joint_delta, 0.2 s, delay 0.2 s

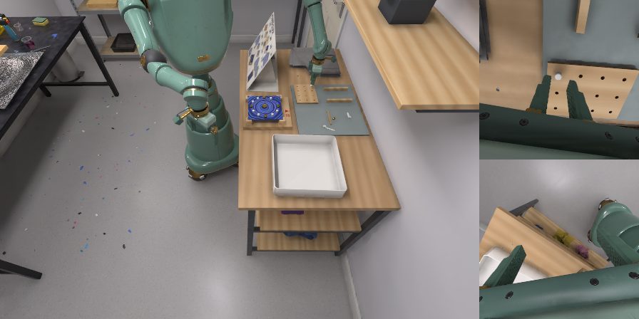R joints 65 3 -32 45 75 -128 -51, 598 -153 1058, 0 0 -100, -89 -45 0, 110. L joints 66 77 -117 75 112 -45 -116, 289 585 865, -1 -1 -100, 85 -53 -1, 26. Torso joints 471. Base. Camera 1249 -270 1797, -54 22 -82, 39 92 -2

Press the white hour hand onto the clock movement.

R499500500501500499501500 L466472504463523529469500 B500500500
